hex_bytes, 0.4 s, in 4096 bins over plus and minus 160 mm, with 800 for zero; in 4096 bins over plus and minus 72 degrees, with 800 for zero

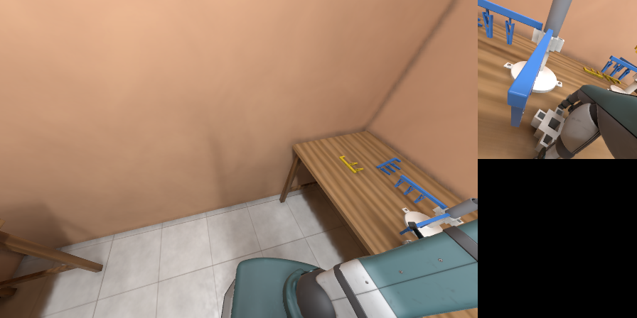R 683 696 167, 2 97 26, 100 0 -9, 62, tips 15 -6 124, 15 99 126, 6 44 74. Base. Head 8 46. Camera 719, 0 72 69, 100 0 0

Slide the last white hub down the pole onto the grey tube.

7FE7FD81080080080081E802885802802772801800800800800800800800800
